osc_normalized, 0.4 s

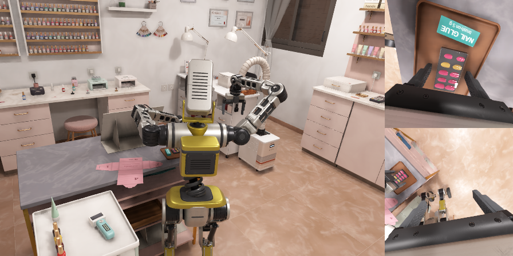R 378 -272 317, 0 0 -100, 0 -100 0, 110. L 447 48 21, 0 0 -100, 94 35 0, 80. Base. Camera -1159 191 898, 91 -13 -41, -11 -99 6

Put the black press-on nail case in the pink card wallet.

[0.000, 0.000, 0.000, 0.000, 0.000, 0.000, -1.00, 0.000, 0.000, 0.000, 0.000, 0.000, 0.000, 0.11, 0.000, 0.000, 0.000]
